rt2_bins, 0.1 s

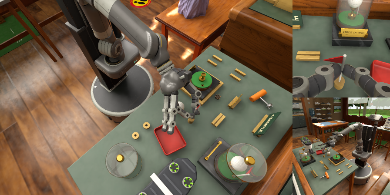R 723 -121 942, 82 -17 -55, -17 -98 4, 0, tips 0 -12 176, 30 122 159, 0 11 178, -30 118 163. Base. Camera 787 -382 1501, -37 31 -88, 74 66 -8

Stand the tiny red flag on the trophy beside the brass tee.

0 128 128 128 128 128 128 255 128 129 128 128 126 129 128 127 128 128 126 129 128 128 128
